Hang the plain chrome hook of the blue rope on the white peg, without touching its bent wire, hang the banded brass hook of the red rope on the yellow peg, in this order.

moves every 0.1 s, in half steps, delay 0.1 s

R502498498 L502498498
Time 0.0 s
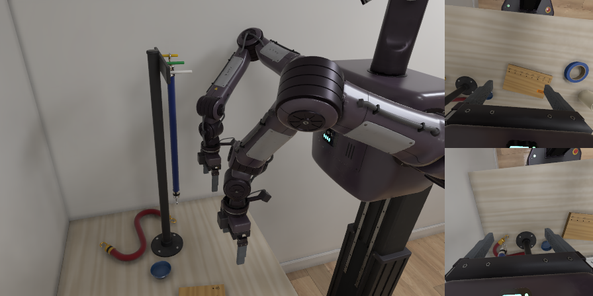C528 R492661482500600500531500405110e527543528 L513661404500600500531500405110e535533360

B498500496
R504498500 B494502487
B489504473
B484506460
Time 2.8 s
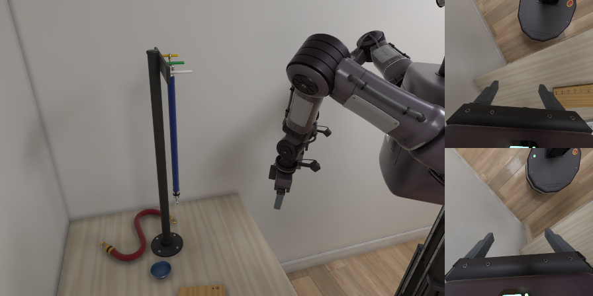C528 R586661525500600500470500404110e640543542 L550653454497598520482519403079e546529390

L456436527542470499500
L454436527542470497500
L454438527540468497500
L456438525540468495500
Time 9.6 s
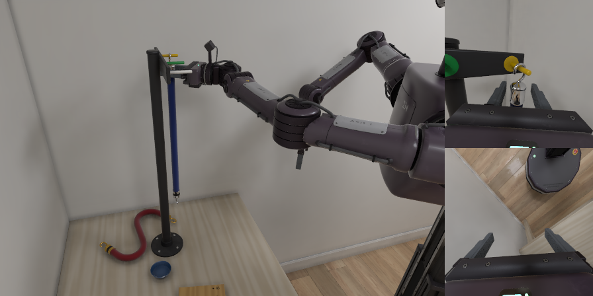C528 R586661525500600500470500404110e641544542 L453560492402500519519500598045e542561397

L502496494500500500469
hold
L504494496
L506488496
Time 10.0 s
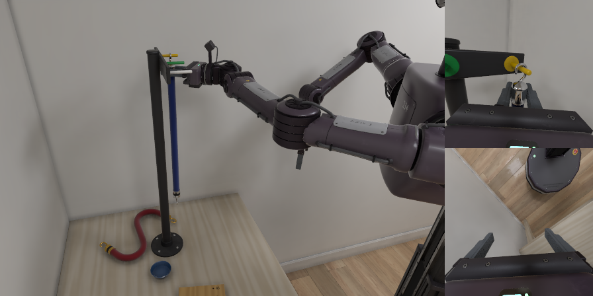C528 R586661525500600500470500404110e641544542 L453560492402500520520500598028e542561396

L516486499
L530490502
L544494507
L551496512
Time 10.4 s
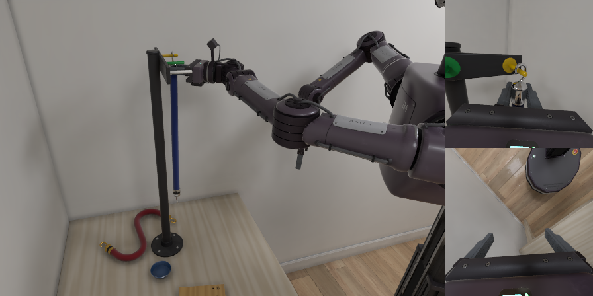C528 R586661525500600500470500404110e641544542 L457558493402500520520500598028e542561396

L556496506
L557496492
L548496467
L538496441
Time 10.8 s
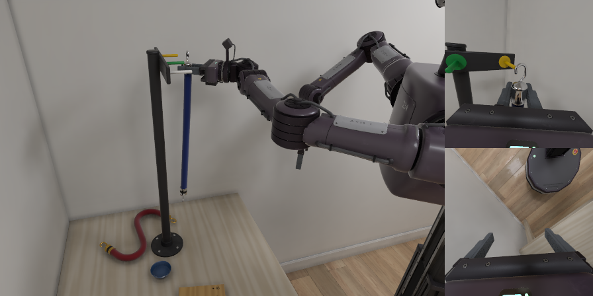C528 R586661525500600500470500404110e641544542 L467558495402500520520500598028e541561394

L532496420
L530498412
L530498410
L530498412
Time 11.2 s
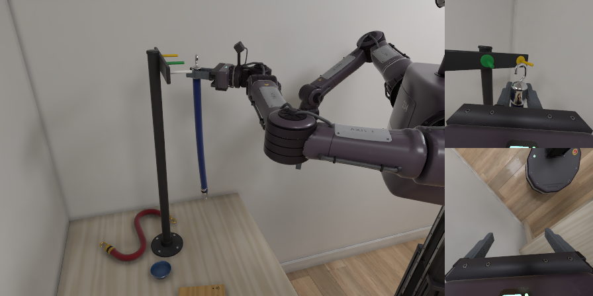C528 R586661525500600500470500404110e641544542 L476558477402500520520500598028e534561373

L530498412
L530498414
L526496420
L517496429
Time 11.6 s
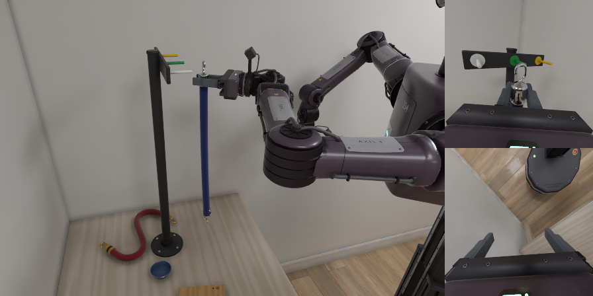C528 R586661525500600500470500404110e641544542 L483558459402500520520500598028e533561355

L506498446
L497498464
L493498479
hold
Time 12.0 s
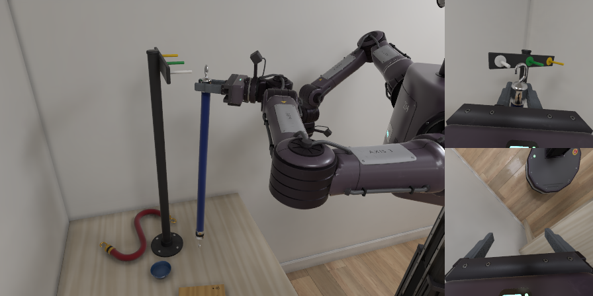C528 R586661525500600500470500404110e641544542 L483558450402500520520500598028e534561348

hold
hold
L502498494500500502500
hold
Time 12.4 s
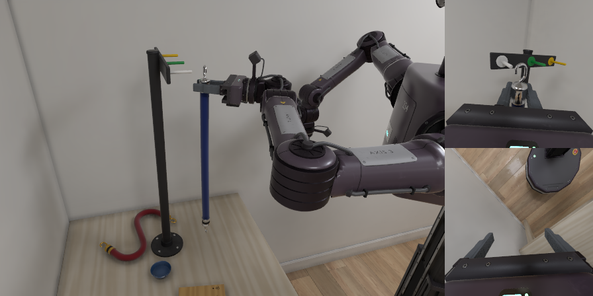C528 R586661525500600500470500404110e641544542 L483558449402500520520500598028e534561347

hold
hold
hold
hold
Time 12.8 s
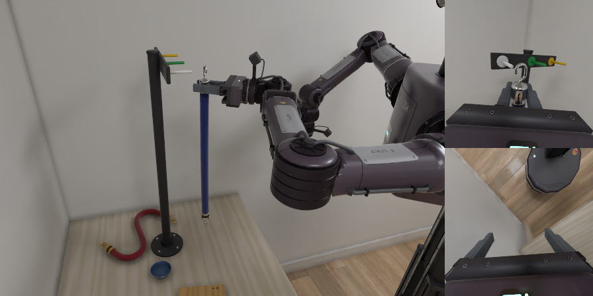C528 R586661525500600500470500404110e641544542 L483558449402500520520500598028e535560347

L500496498
hold
hold
hold
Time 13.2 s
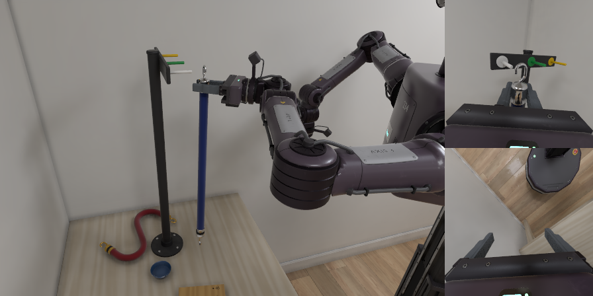C528 R586661525500600500470500404110e641544542 L482558449402500520520500598028e534560347

hold
hold
hold
hold
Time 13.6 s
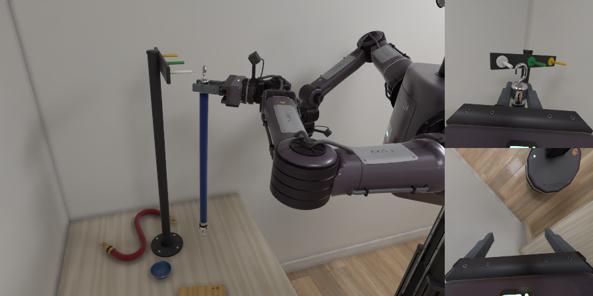C528 R586661525500600500470500404110e641544542 L482558449402500520520500598028e534560347

hold
hold
hold
hold
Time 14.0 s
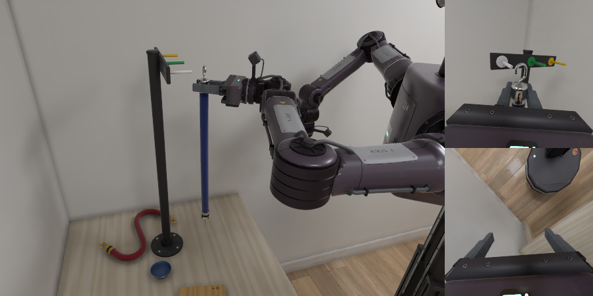C528 R586661525500600500470500404110e641544542 L482558449402500520520500598028e534560347

hold
hold
hold
hold
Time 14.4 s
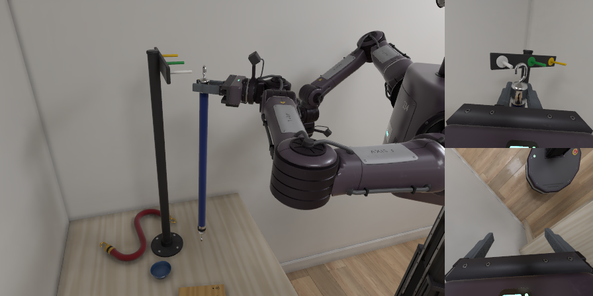C528 R586661525500600500470500404110e641544542 L482558449402500520520500598028e534560347

hold
hold
hold
hold
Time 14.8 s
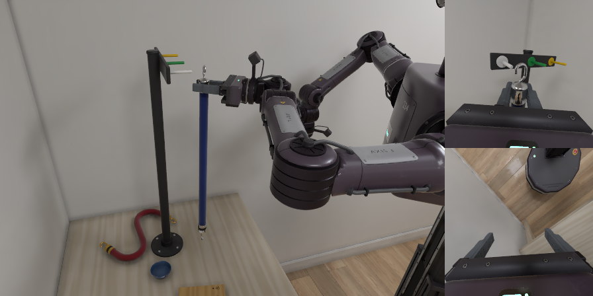C528 R586661525500600500470500404110e641544542 L482558449402500520520500598028e534560347

hold
hold
hold
hold
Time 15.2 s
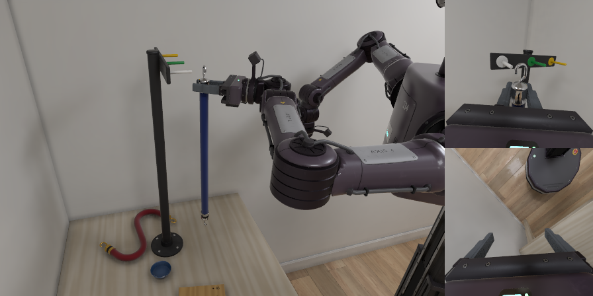C528 R586661525500600500470500404110e641544542 L482558449402500520520500598028e534560347

hold
hold
hold
hold
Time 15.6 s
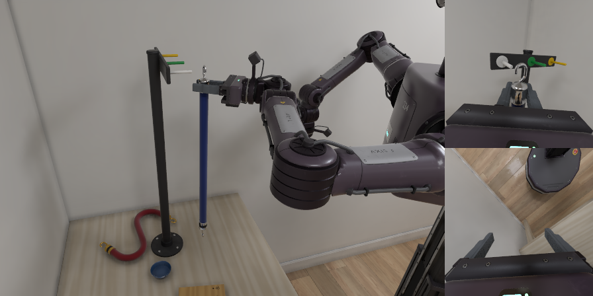C528 R586661525500600500470500404110e641544542 L482558449402500520520500598028e534560347

hold
hold
hold
hold
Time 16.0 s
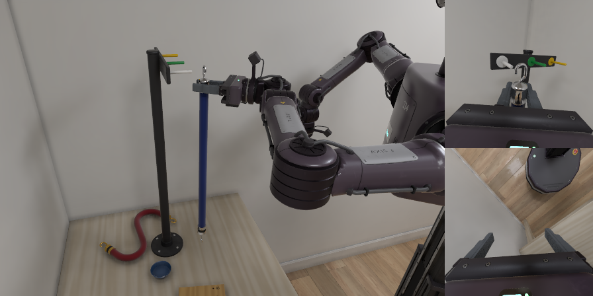C528 R586661525500600500470500404110e641544542 L482558449402500520520500598028e534560347

hold
hold
hold
hold
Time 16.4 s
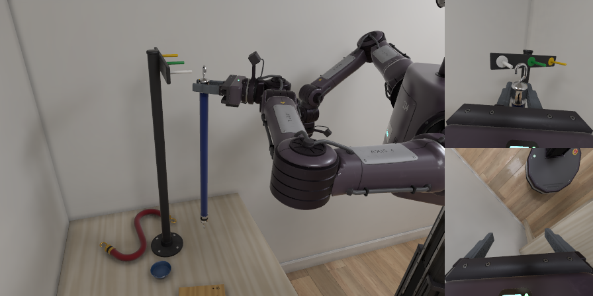C528 R586661525500600500470500404110e641544542 L482558449402500520520500598028e534560347

hold
hold
hold
hold
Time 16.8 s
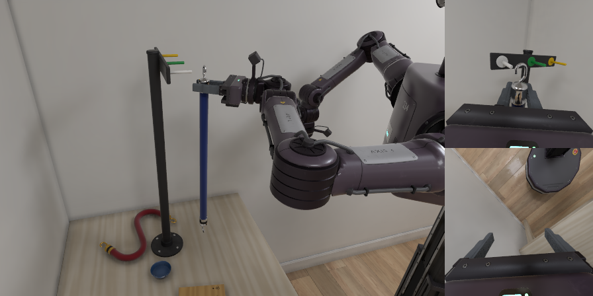C528 R586661525500600500470500404110e641544542 L482558449402500520520500598028e534560347

hold
hold
hold
hold
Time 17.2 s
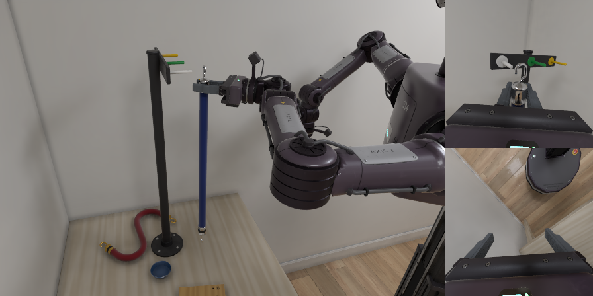C528 R586661525500600500470500404110e641544542 L482558449402500520520500598028e534560347

hold
L491498489
L477496482
L471496482
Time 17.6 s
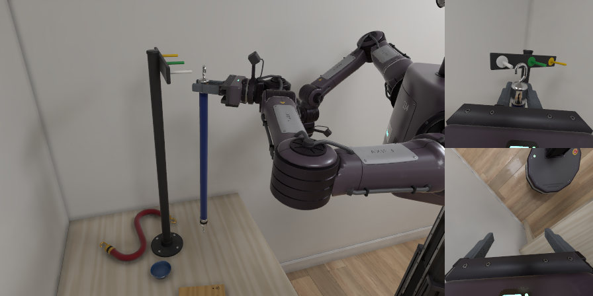C528 R586661525500600500470500404110e641544542 L481558449402500520520500598028e535560347

L473498484
L475498486e504514496
L475498486e504516496
L477498488e500510498
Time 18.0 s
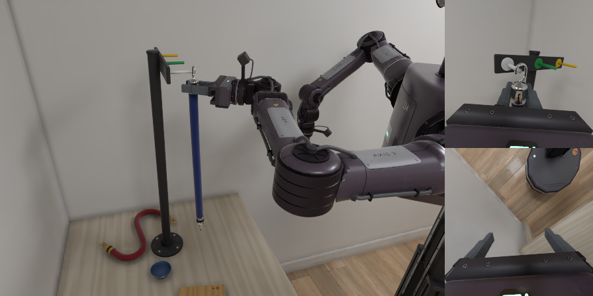C528 R586661525500600500470500404110e641544542 L474558445402500520520500598028e535563344

L477496488e500504498
L481498489e502504498
L485500489e500502498
L491504491
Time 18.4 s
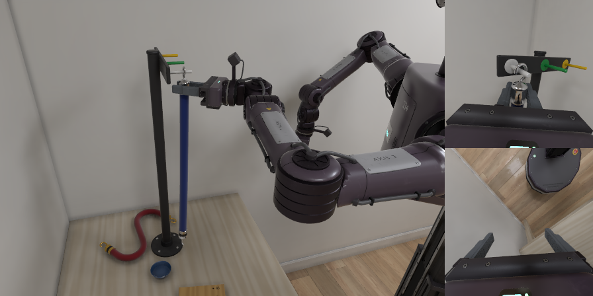C528 R586661525500600500470500404110e641544542 L469558444402500520520500598028e536563343

L498508496
hold
hold
hold
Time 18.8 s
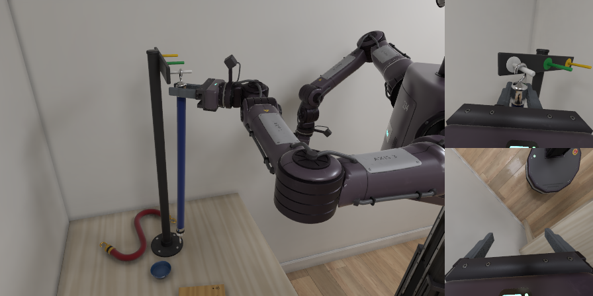C528 R586661525500600500470500404110e641544542 L468560443402500520520500598028e536563343

L502498494
hold
hold
hold
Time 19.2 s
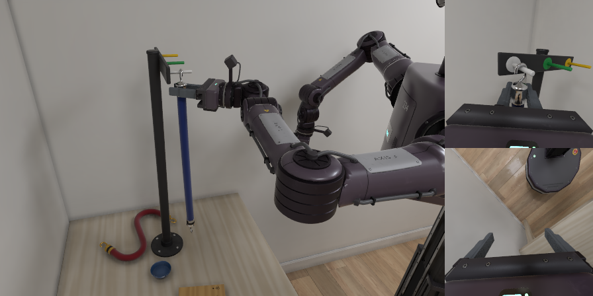C528 R586661525500600500470500404110e641544542 L468560443402500520520500598028e536563343

hold
hold
hold
hold
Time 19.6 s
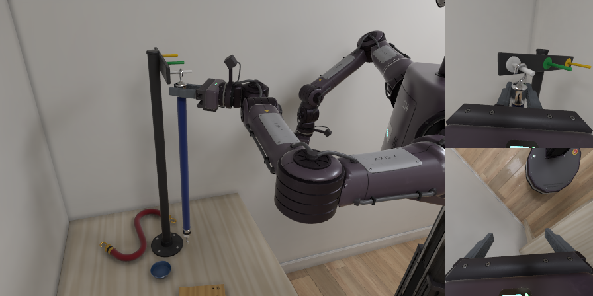C528 R586661525500600500470500404110e641544542 L468560443402500520520500598028e536563343

hold
hold
hold
hold
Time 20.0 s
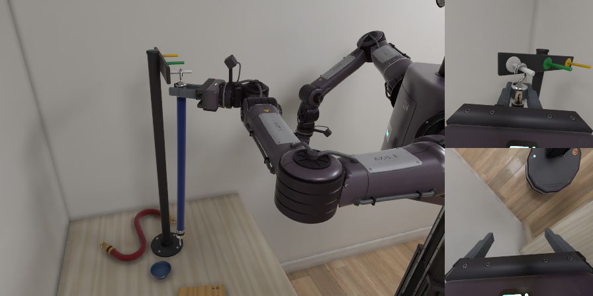C528 R586661525500600500470500404110e641544542 L468560443402500520520501598028e536563343

hold
hold
hold
hold
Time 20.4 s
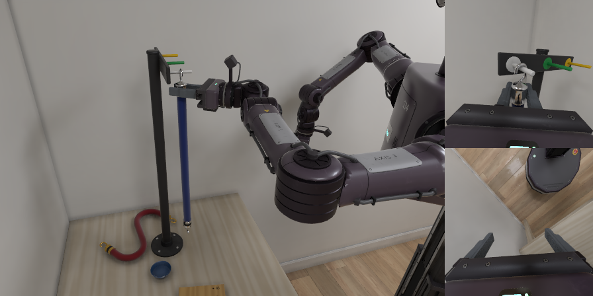C528 R586661525500600500470500404110e641544542 L468560443402500520520501598028e536563343

hold
hold
hold
hold
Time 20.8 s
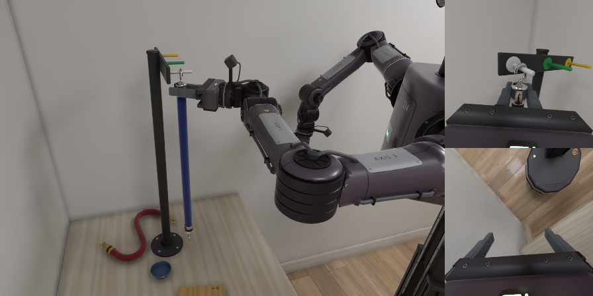C528 R586661525500600500470500404110e641544542 L468560443402500520520501598028e536563343

hold
hold
hold
hold
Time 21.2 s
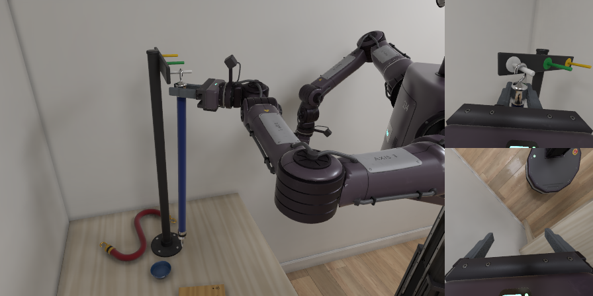C528 R586661525500600500470500404110e641544542 L468560443402500520520501598028e536563343

hold
hold
hold
hold
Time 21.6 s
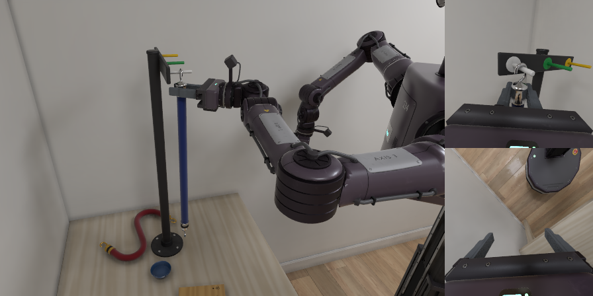C528 R586661525500600500470500404110e641544542 L468560443402500520520501598028e536563343

hold
hold
hold
hold
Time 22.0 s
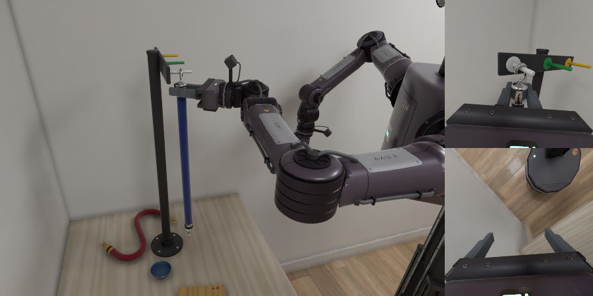C528 R586661525500600500470500404110e641544542 L468560443402500520520501598028e536563343

hold
L502498496
hold
hold
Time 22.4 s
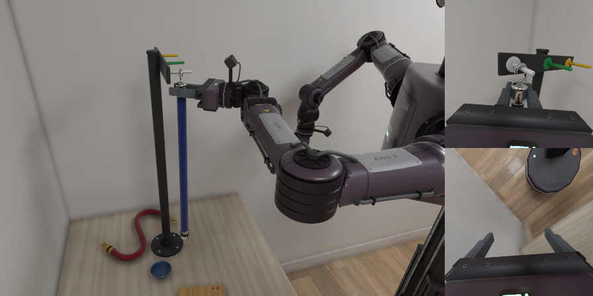C528 R586661525500600500470500404110e641544542 L468560443402500520520501598028e536563343

hold
hold
hold
hold
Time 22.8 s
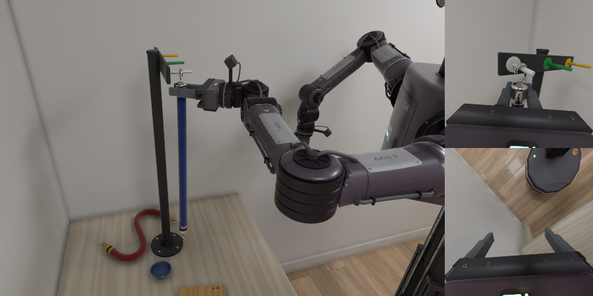C528 R586661525500600500470500404110e641544542 L468560443402500520520500598028e536563343

hold
hold
hold
hold
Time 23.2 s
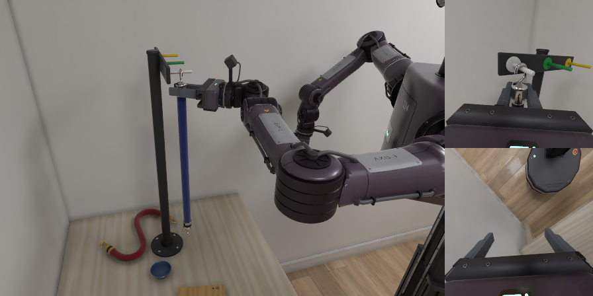C528 R586661525500600500470500404110e641544542 L468560443402500520520500598028e536563343

hold
hold
hold
hold
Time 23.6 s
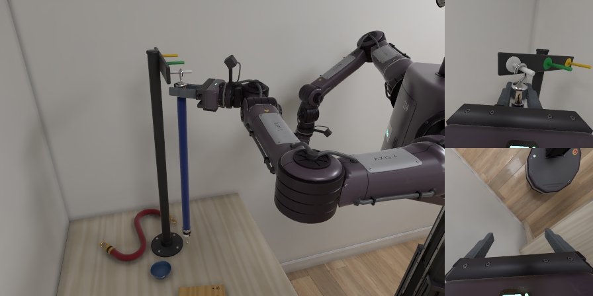C528 R586661525500600500470500404110e641544542 L468560443402500520520500598028e536563343

hold
hold
hold
hold
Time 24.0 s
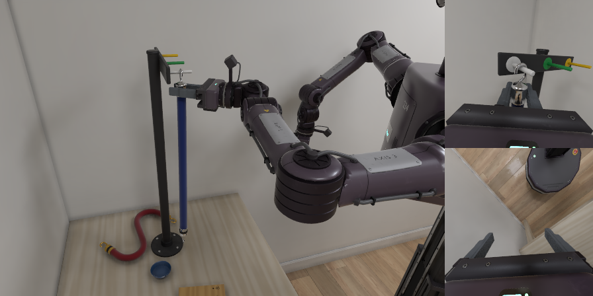C528 R586661525500600500470500404110e641544542 L468560443402500520520500598028e536563343

hold
hold
hold
hold
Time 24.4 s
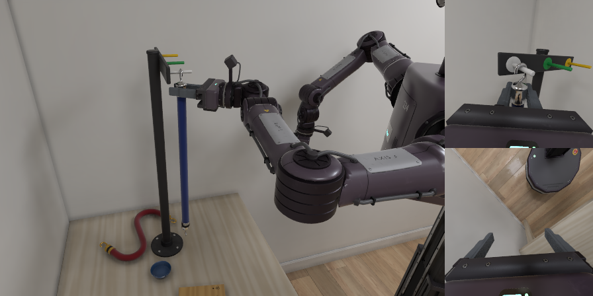C528 R586661525500600500470500404110e641544542 L468560443402500520520500598028e536563343

hold
hold
hold
hold
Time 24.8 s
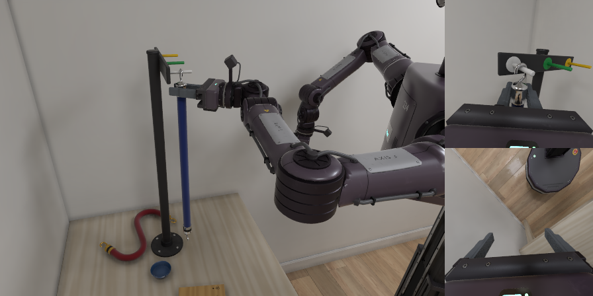C528 R586661525500600500470500404110e641544542 L468560443402500520520500598028e536563343

hold
hold
hold
hold
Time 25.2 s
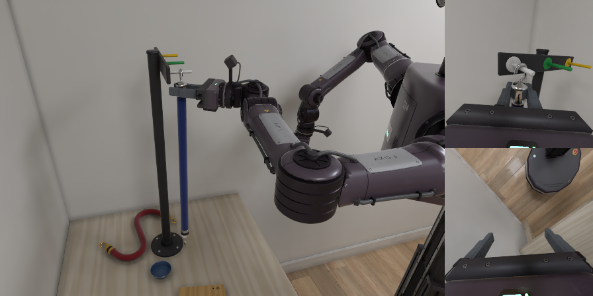C528 R586661525500600500470500404110e641544542 L468560443402500520520500598028e536563343

hold
hold
hold
hold
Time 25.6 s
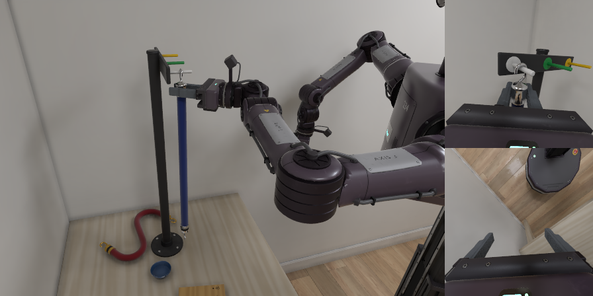C528 R586661525500600500470500404110e641544542 L468560443402500520520500598028e536563343

hold
hold
hold
hold
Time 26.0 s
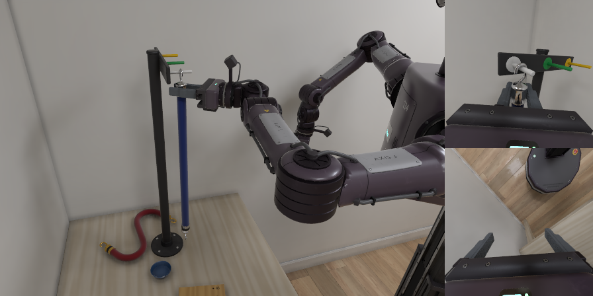C528 R586661525500600500470500404110e641544542 L468560443402500520520500598028e536563343

hold
hold
L502498496500500500537
hold
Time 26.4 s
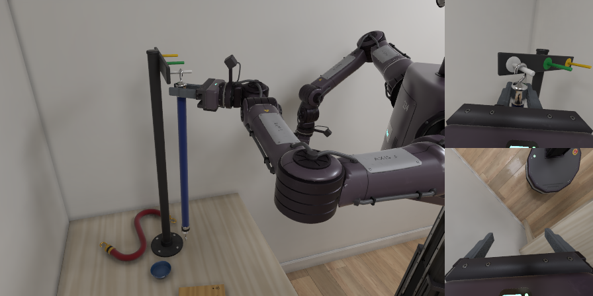C528 R586661525500600500470500404110e641544542 L468560443402500520520500598028e536563343

hold
hold
L502500496
hold
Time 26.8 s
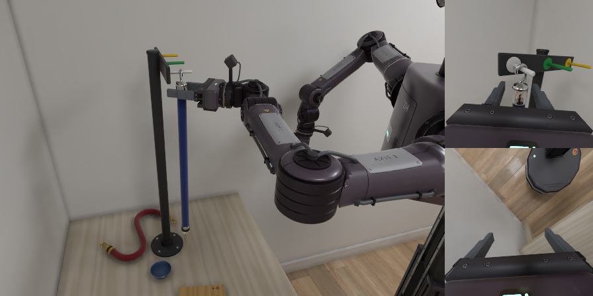C528 R586661525500600500470500404110e641544542 L468560443402500520520500598064e536563343

hold
L517498493
L533498490
L553498486
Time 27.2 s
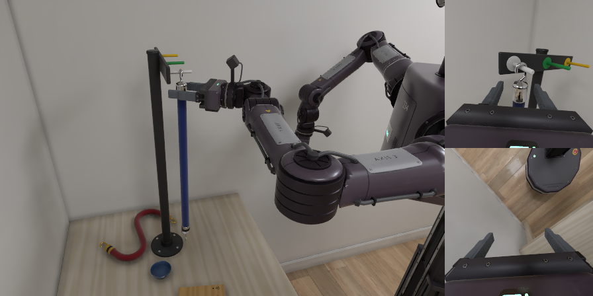C528 R586661525500600500470500404110e641544542 L470560443402500520520500598065e536563342

L570500481498502500500
L572510467494504498500
L565522454490506495500
L547540435486508493500
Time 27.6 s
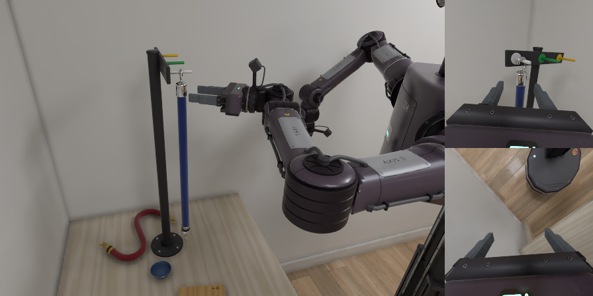C528 R586661525500600500470500404110e641544542 L484561438402502522522503597065e537561336

L528558418483510491500
L510570410483510487500
L498576412483510483500
L488582417483508479500
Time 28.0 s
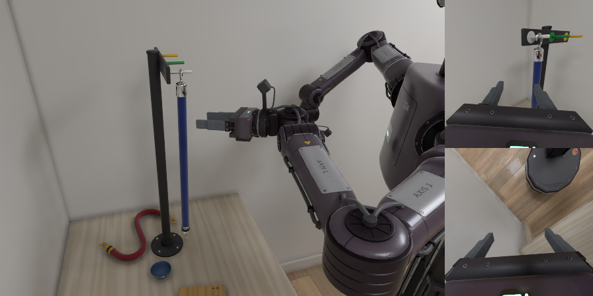C528 R586661525500600500470500404110e641544542 L489575421405513528530513595065e548569317

L479588424486506477500
L469590432486504473500
L462592435486502471500
L458596439488500469500
